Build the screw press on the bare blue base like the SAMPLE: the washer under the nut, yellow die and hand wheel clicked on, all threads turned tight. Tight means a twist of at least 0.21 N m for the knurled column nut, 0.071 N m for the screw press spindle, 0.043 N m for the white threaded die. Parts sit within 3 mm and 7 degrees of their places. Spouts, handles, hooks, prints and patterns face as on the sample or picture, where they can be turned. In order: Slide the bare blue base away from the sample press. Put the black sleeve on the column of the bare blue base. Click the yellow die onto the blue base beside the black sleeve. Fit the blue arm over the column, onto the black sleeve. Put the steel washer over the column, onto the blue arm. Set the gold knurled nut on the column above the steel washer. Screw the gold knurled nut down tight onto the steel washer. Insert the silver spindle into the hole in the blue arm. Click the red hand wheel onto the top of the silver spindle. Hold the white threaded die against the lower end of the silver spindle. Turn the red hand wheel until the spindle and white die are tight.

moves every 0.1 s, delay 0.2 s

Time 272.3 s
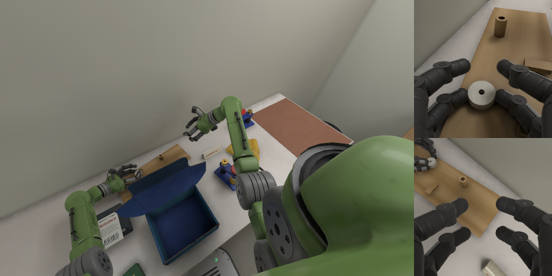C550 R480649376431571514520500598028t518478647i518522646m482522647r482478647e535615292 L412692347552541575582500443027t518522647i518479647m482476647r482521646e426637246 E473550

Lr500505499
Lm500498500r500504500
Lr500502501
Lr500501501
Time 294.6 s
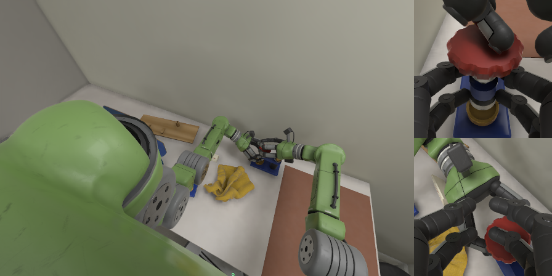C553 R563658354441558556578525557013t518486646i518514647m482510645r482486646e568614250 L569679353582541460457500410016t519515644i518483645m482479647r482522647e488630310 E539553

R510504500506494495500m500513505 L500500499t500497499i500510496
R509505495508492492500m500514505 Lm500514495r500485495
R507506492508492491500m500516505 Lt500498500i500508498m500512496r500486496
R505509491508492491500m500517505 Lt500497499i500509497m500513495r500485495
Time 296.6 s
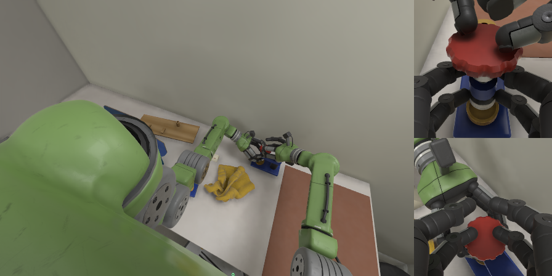C553 R569658354462557573588499547013t518486646i518514647m482520648r482485647e562621238 L569679353582541460456500410015t519514644i518483646m482479646r482521646e489630311 E539553

Rm500504501 Lt500498499i500511496m500514495r500485495
Rm500502501 Li500509497m500513496r500487496
R500512497497501501500m500501501 Lt500499500m500512496
R500512496498504501500m500499501 Lm500513496
R499512496498508501500m500498501 Lt500498499
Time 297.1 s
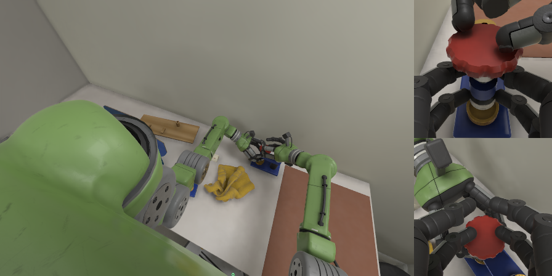C553 R569658354463557574589499545013t518486646i518514647m482521648r482485647e561621237 L569679353582541460457500410016t519515644i518483646m482479646r482521646e489630311 E539553

R499512496498511501500m500497500
R499512496497512501500m500496499r500501499
R499512495497510501500m500495499
R499512495498508501500m500495499
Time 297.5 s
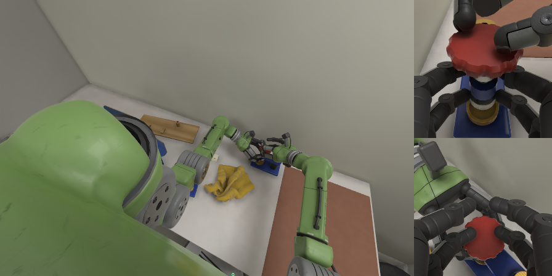C553 R569658354473556578594498534013t518486646i518514647m482520649r482484647e558622233 L569679353582541460456500410016t519515644i518483646m482479647r482521646e489630311 E539553

R499512495498505501500m500494499 Lt499497499i500510496m500514495r500485495
Rm500493498
Rm500493498 Lt500496499i500511496m500515495r500484495
Rm500492497 Lt500496499
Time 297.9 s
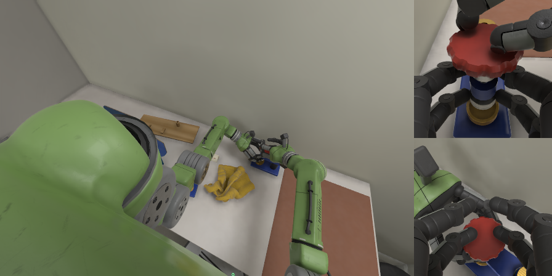C553 R569658354480556580597498525013t518486646i518514647m482519648r482486646e556623231 L569679353582541460456500410016t519515644i518484645m482479647r482522646e489630311 E539553

Rm500491497 Lt500497499i500508497m500511496r500488496
Rm500491497 Lt500499500i500503499m500504499r500496499
Rm500491497 Lt500501500i500499500m500499500r500501500
Lt500502500i500498500m500498500r500501500
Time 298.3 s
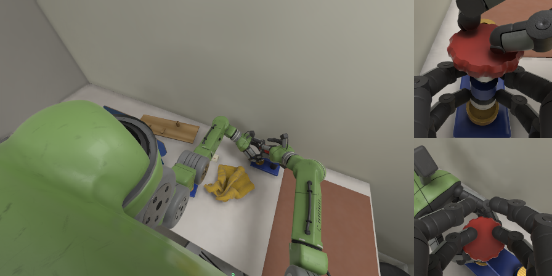C553 R569658354480556580597498525013t518486646i518514647m482517647r482485646e556623231 L569679353582541460456500410016t519515645i518484645m482479646r482522646e489630310 E539553

Rm500490497 Lt500502500i500497500m500498500r500501500
R499511496497500501500r500500501 Lt500503500i500497500m500498500r500502500
Lt500507501i500492501m500495500r500505500
Rm500504501 Lt499509501i500491501r500504500
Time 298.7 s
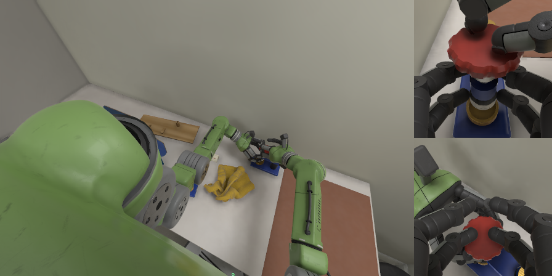C553 R569658354480556580597499525013t518486646i518514647m482510645r482487645e556623231 L569679353582541460456500410020t519517645i518482645m482477647r482524647e489630311 E539553

Rm500506502r500498502 Lt499508501i500492501m500497500r500502500
Rm500506502r500497502 Lt500504501i500496501
Li500499500
Rm500505501r500497502
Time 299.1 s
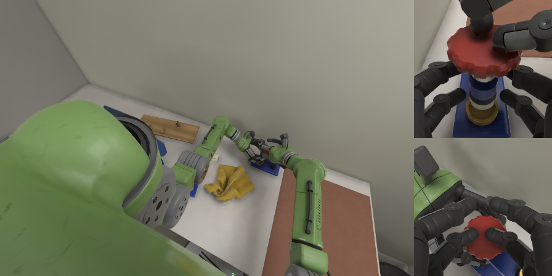C553 R569658354480557580597500525013t518486646i518514647m482511645r482487646e556623231 L569679353582541460456500410037t518526646i518473646m482473647r482528647e489630311 E539553

Rm500505502
Rm500506502r500496503
L500500500
L496504501
Rm500505502r500495502 L492508503
L490511504
Rr500494502 L491511504
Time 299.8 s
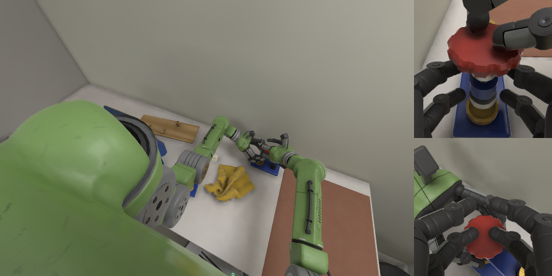C553 R569658354480557580597500525013t518486646i518514647m482514646r482487647e556623231 L568680354582541460456500410038t519527646i518473646m482473647r482528647e488630312 E539553

Rm500505502 L494514502
L497514501
Rr500494502 L499514499
R500511497498499500500 L500513498
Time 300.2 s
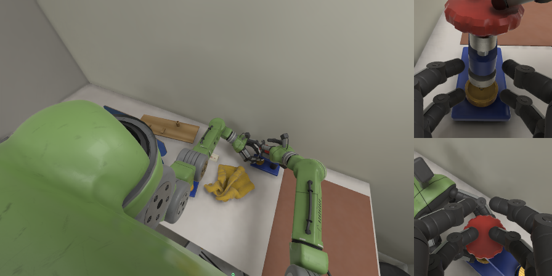C553 R569658354480557580597500525013t518486646i518514647m482514646r482487646e556623231 L565686355582541460456500410038t519527646i518473646m482473647r482528647e488630314 E539553

R501510496497496502500r500493502 L500513497
R503509496495492505500m500506502 L499513497
R504508495494488507500 L499514496r500498500
R505508495494487508500r500498501 Lr500498500
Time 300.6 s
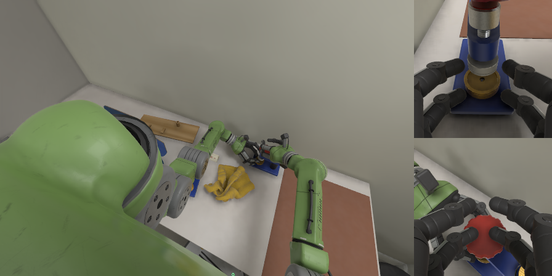C553 R569658354476558578596502528013t518486646i518514647m482515647r482484647e558622234 L565689356583540460457500410038t519527646i518473646m482473646r482529646e489630317 E539553

R505507496494486508500r500503499 Lr500498500
R504506496494486509500m500504502r500505498
R502506495493486509500 Lm500499501r500497501
R500505494494486508500 Lm500498501r500496501
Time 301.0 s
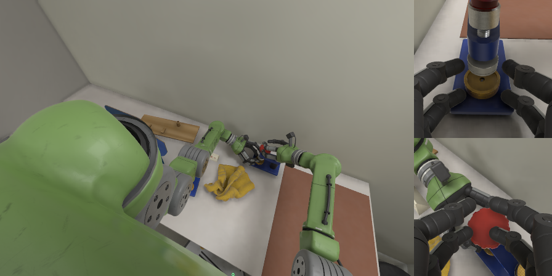C553 R570658352456559568588514545013t518486646i518514647m482514646r482482648e565618242 L565689356583540461457500410038t519527646i518473646m482474646r482529646e489630318 E539553

R495506495496491505500 Lr500495501
R489506496
R486506500498499501500 L498514495m500497501r500494501
R486507506
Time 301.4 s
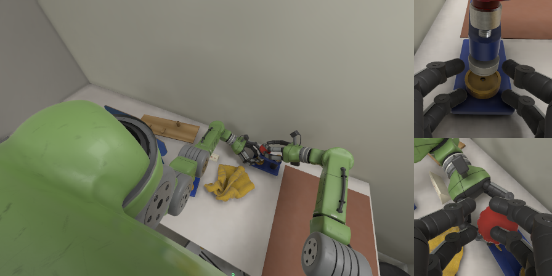C553 R568658350441558557579524557013t518486646i518514647m482516647r482485647e568616246 L565689356583540460457500410038t519527646i518473646m482474646r482530646e489630317 E539553

R490507512m500501501 Lm500497500r500494500
R495507515m500500501 Lm500497500r500494500
R501507515
R506507514m500500501
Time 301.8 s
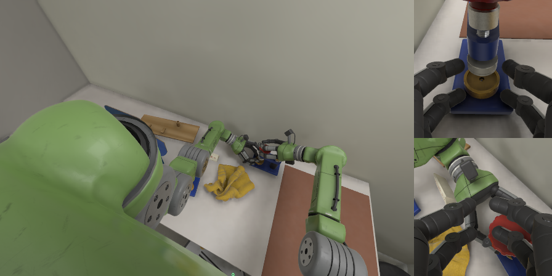C553 R563658353441558556578524557013t518486646i518514647m482517647r482485647e568615250 L565689356583540460457500410038t519527646i518473646m482473647r482528647e489630318 E539553

R511506511m500502501 Lm500498501
R515506506 Lr500494500
R516505499
R515505493m500507501 Lm500499501
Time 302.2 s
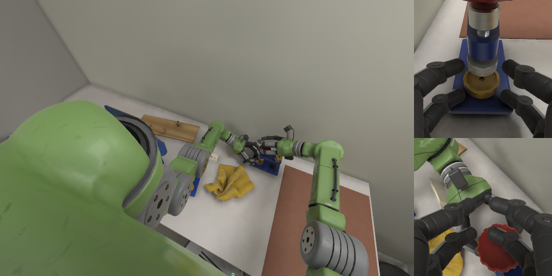C553 R566658357441558556578525557013t518486646i518514647m482511646r482485647e571613254 L565689356583539460457500410038t519527646i518473646m482472646r482529647e489630318 E539553

R511505488 Lr500493499
R506505486m500508502 Lr500492499
R499505486m500507502
R494506487m500506502
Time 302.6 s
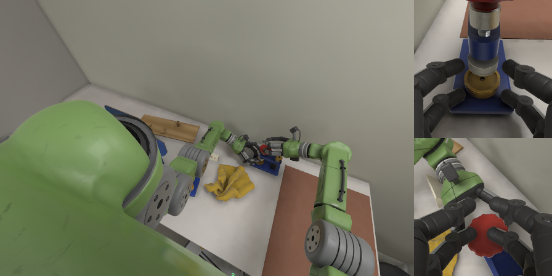C553 R571658354441558556578525557013t518486646i518514647m482513646r482485647e572614251 L565689356583539460457500410038t519527646i518473646m482472647r482529647e489630318 E539553

R489507491
R486507496 Lr500491499
R485508503m500499501
R485508509m500498500
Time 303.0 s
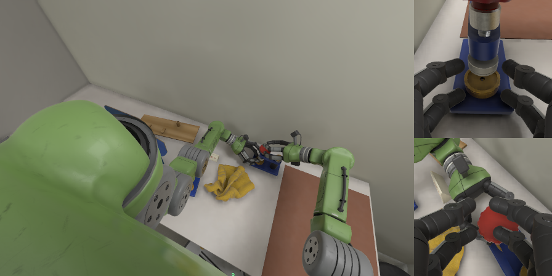C553 R568658349441558557579524557013t518486646i518514647m482520647r482485647e569616247 L565689356583540460457500410038t519527646i518473646m482472647r482529647e489630318 E539553

R490507514m500498501
R496507516 Lr500491498
R503505516 Lm500500501
R508505514
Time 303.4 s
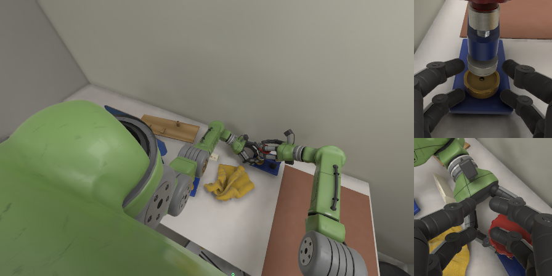C553 R563658353441558556578524557013t518486646i518514647m482512646r482485647e568615250 L565689356583540461457500410038t519527646i518473646m482472647r482528647e489630318 E539553

R511505509502497498500m500508503 Lr500490498
R511505503506494494500m500510503 Lm500500501
R510506499508492492500m500511504
R508507496508491492500m500512504 Lm500500501
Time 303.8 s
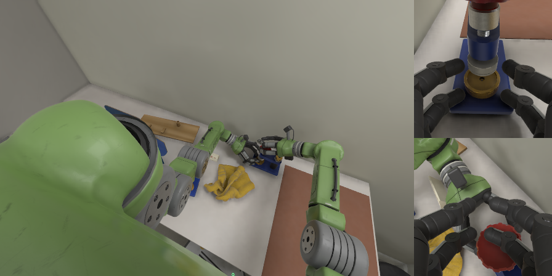C553 R566659357440558556577522560013t518486646i518514647m482508645r482485647e571614254 L565689356583539461457500410038t519527646i518473646m482472647r482529647e489630317 E539553

R506509494508491492500m500514504 Lr500489498
R505511494507492492500m500514504
R504511496504495495500m500514504
Rm500513504 Lm500501500r500489498
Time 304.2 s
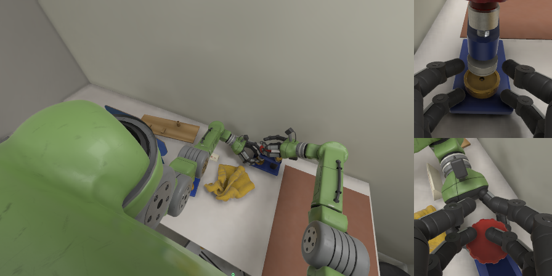C553 R568659355440557556570504571013t518486646i518514647m482511646r482485647e571616252 L565689356583539461457500410038t519527646i518473646m482472647r482528647e489630317 E539553

Rm500512503
Lm500502500
R504511500498500499500m500512503r500500501
R504511500498504499500 Lm500503500
R503511500498508500500r500500501
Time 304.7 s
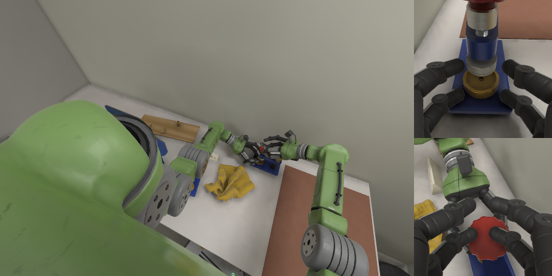C553 R568659354440557556568499573013t518486646i518514647m482515646r482486646e571616252 L565689356583539461457500410038t519527646i518473646m482471647r482527647e490630318 E539553

R502512500498512500500
R502512500498514500500m500507502
R501512500498514500500m500506502 Lm500504500
R501512500498513500500m500504502 L500514497
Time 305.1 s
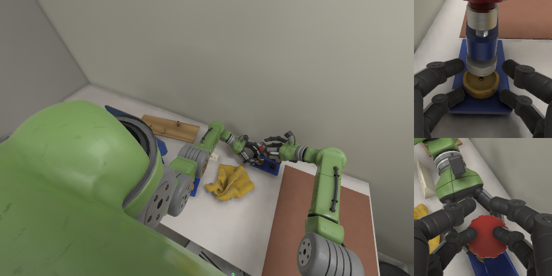C553 R569658354450557565579499561013t518486646i518514647m482519648r482485647e567619246 L565689356583539461457500410038t519527646i518473646m482471647r482527647e489630318 E539553

R501512500498512500500m500502502
R501512500498510500500m500501501
R501512500498506501500m500500501
Rm500499500 Lm500505499
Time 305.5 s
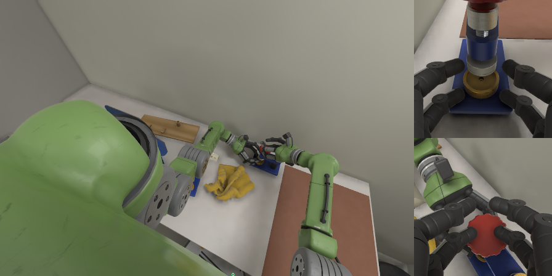C553 R569658354462557573588498547013t518486646i518514647m482520648r482486647e562622239 L565689356583539461457500410038t519527646i518473646m482471647r482528647e489630318 E539553

Rm500498500
Rm500497499r500500499 Lr500489497
R501511500m500496499 L500513497
R501506500m500496499 L500506497
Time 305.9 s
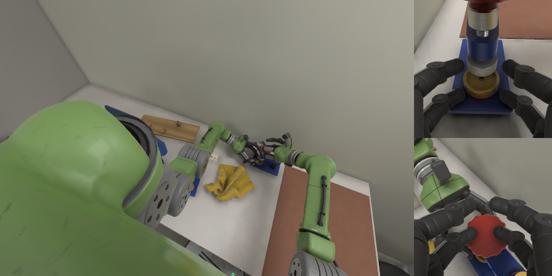C553 R569658354463557574589498545013t518486646i518514647m482519648r482485647e562622238 L565689356583539460457500410038t519527646i518473646m482472647r482528647e489630318 E539553

R501498499m500495499 L498498497
R501488499m500495499 L490493501m500505500r500499500
R501477495t500496501i500503500m500499499r500496501 L480488506r500507502
R505470483499500499500t500491500i500509500m500508499r500491500 L473486510m500499500r500509502
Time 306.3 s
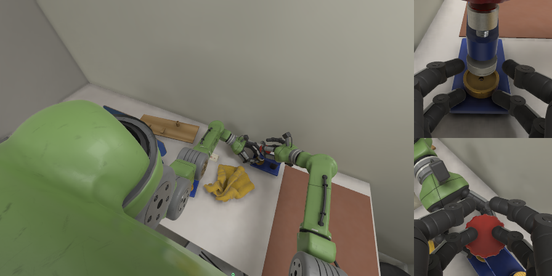C553 R568657353463558572589500545013t518486646i518514647m482515647r482486646e560621236 L562688354582541460457499410038t519527646i518473646m482475646r482518644e486630313 E539553

R511470471497500498500t500487500i500513500m500513500r500487500 L470488510m500497500
R514474468496500498500 L471483511r500504501
R515481471497500499500m500507500e501496489 L473477513
R512487479497500500500e502502493 L475472513m500499500e495493506
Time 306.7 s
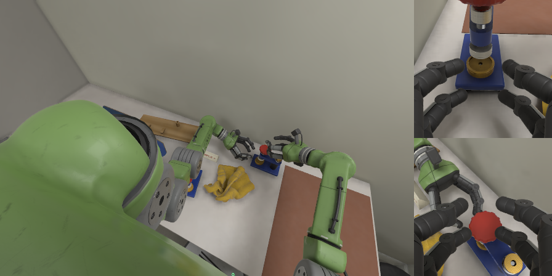C553 R573645344465561571589499545035t518474646i518525647m482525647r482475646e560617231 L551682360582541460457500410038t519527646i518473646m482474646r482526646e482629315 E539553

R508492486 L477471511e491491504
R504496492499499499500e501501499 L481477507
L487483505
L494492501
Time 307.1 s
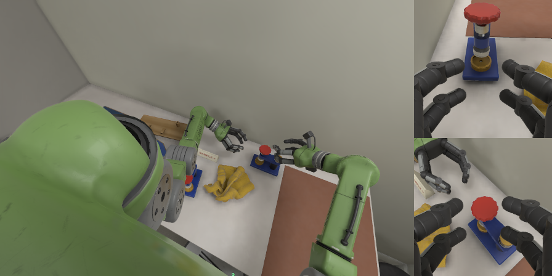C553 R576642337465564569589500545040t518472646i518528647m482528647r482473646e560618228 L541672365582541461457500410038t519527646i518473646m482473646r482527647e478626316 E539553

hold
hold
hold
hold
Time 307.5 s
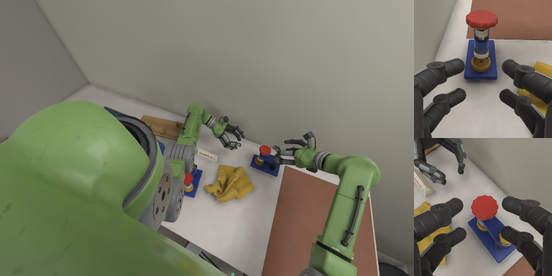C553 R576642337465564569589500546040t518472646i518528647m482528647r482473646e560619229 L539669366582541460456500410038t519527646i518473646m482473646r482527647e477625316 E539553

hold
L500500498
hold
hold
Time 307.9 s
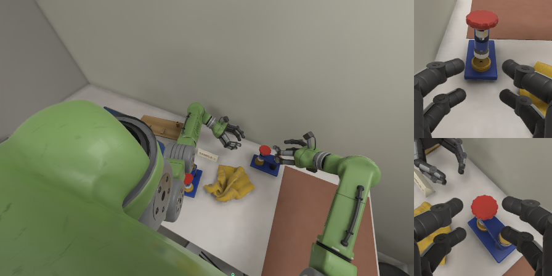C553 R576642337465564569589500546040t518472646i518528647m482528647r482473646e560619228 L539670366582541460456500410038t519527646i518473646m482473646r482527647e477625316 E539553

hold
hold
hold
hold
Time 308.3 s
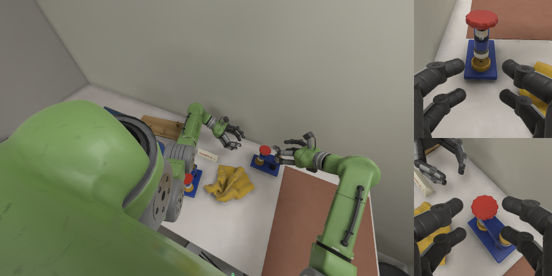C553 R576642337465564569589500546040t518472646i518528647m482528647r482473646e560619229 L540670366582541460456500410038t519527646i518473646m482473646r482527647e477626316 E539553

done
